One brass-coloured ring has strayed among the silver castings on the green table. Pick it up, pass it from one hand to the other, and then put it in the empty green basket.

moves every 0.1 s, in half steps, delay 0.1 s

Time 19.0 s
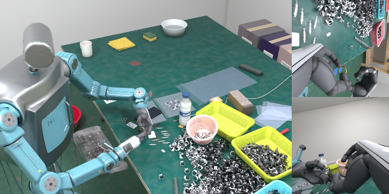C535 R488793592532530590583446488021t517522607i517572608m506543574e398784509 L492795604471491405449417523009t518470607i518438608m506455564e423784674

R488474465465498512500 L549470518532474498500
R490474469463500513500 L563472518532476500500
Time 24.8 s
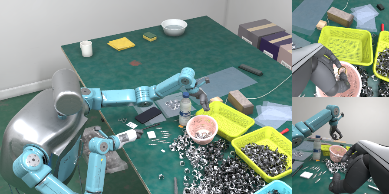C535 R483786579524571567591460510021t517522607i517572608m506543574e434817497 L574781620535574443471451418009t518470607i518438608m506455564e494777647

hold
L520512534510494501500
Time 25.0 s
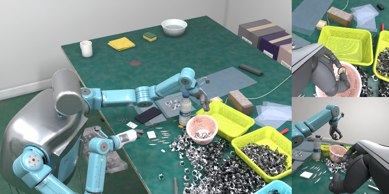C535 R483786579524571567591460510021t517522607i517572608m506543574e434817497 L574781620535574443471451418009t518470607i518438608m506455564e494777647

L540524566522490501500
L548542579527488503500
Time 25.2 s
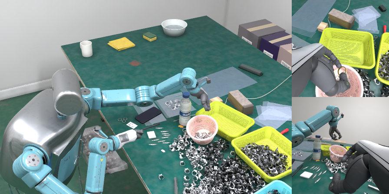C535 R483786579524571567591460510021t517522607i517572608m506543574e434817497 L577783625536577448474454415009t518470607i518438608m506455564e495776647

L545554571524488501500
L540570562524490501500
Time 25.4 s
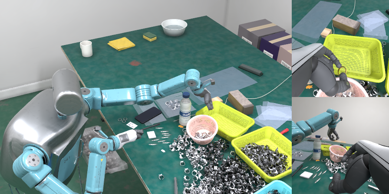C535 R483786579524571567591460510021t517522607i517572608m506543574e434817497 L582788633537582456478462410009t518470607i518438608m506455564e495773647

L537580556522490501500
L532588548522490501500t500498498
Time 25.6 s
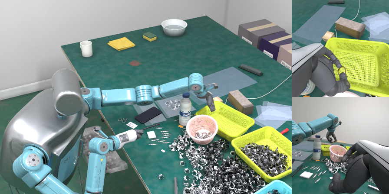C535 R483786579524571567591460510021t517522607i517572608m506543574e434817497 L586795640538585464481469407009t518470607i518438608m506455564e495773646

L527590541522490499500
L520592534520492500500
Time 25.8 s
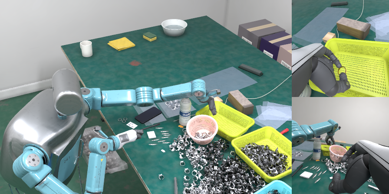C535 R483786579524571567591460510021t517522607i517572608m506543574e434817497 L589805645539588472484476404009t518470607i518438608m506455564e495774644

L513588527514494500500
L506572519508496501500
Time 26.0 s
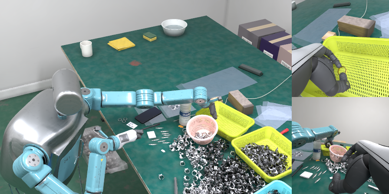C535 R483786579524571567591460510021t517522607i517572608m506543574e434817497 L591814648539590479487483402009t518470607i518438608m506455564e496775640

L504552514504498500500
L503532506
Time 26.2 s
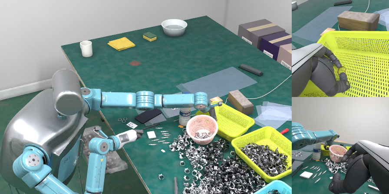C535 R483786579524571567591460510021t517522607i517572608m506543574e434817497 L591821650539590481488485402009t518470607i518438608m506455564e496776638

L500522504
L500510502
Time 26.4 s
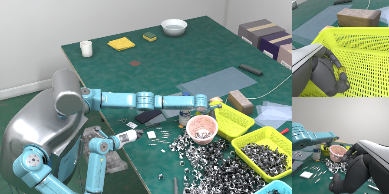C535 R483786579524571567591460510021t517522607i517572608m506543574e434817497 L592824651539590481488485402009t518470607i518438608m506455564e496776636

hold
hold
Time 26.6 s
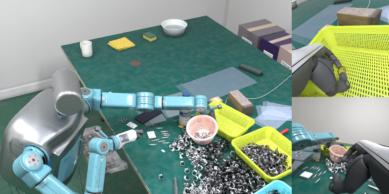C535 R483786579524571567591460510021t517522607i517572608m506543574e434817497 L591825651540590482488485402009t518470607i518438608m506455564e496777636

hold
Lt500499499i500502499
Lt501500500i500501500
Lt500501500i500499500
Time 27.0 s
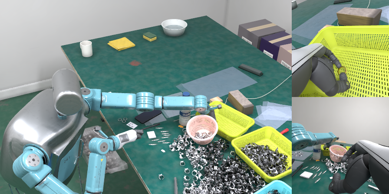C535 R483786579524571567591460510021t517522607i517572608m506543574e434817497 L591825651540590482488485402009t518470607i518438608m506455564e496777636

Lt500502500i500498500
Lt499503501i500497500
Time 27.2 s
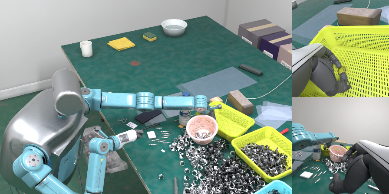C535 R483786579524571567591460510021t517522607i517572608m506543574e434817497 L591825651540590482488485402010t518471607i518438609m506455564e496777636

Lt499506500i499492500m500501504
Lt499506500i499492499m500500506
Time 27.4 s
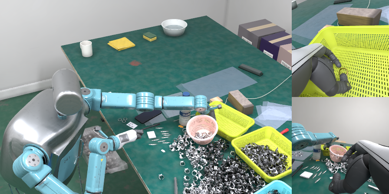C535 R483786579524571567591460510021t517522607i517572608m506543574e434817497 L591825651540590482488485402013t518473607i518435609m506455565e496776636

Lm500500506
Lt499501499m500500505
